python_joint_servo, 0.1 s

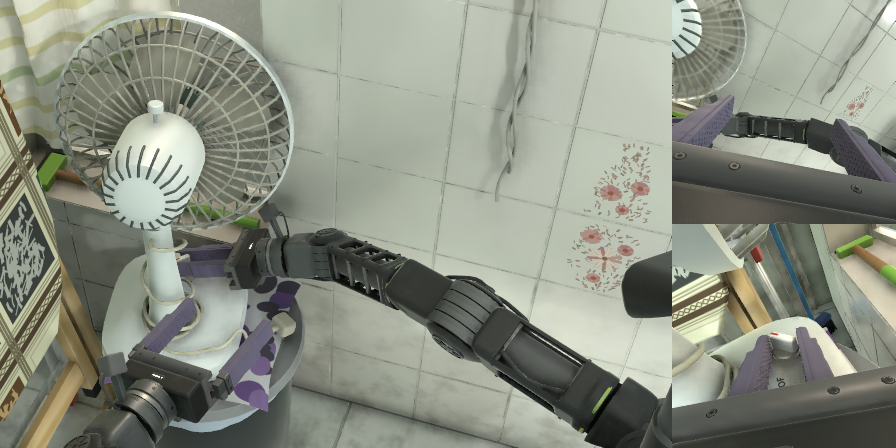R joints -19 88 -42 42 124 43 76, 843 71 473, 68 67 -30, 64 -74 -21, 30. L joints 97 4 70 114 66 79 73, 486 192 788, 41 -91 -7, -88 -41 25, 110. Torso joints 137. Camera -283 593 1928, 54 -40 -74, -58 -81 2
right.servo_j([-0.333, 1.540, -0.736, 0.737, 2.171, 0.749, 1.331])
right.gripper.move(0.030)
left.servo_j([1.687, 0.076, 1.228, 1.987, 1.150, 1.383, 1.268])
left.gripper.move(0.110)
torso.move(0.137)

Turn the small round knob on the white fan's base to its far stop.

right.servo_j([-0.413, 1.483, -0.701, 0.878, 2.284, 0.634, 1.227])
right.gripper.move(0.020)
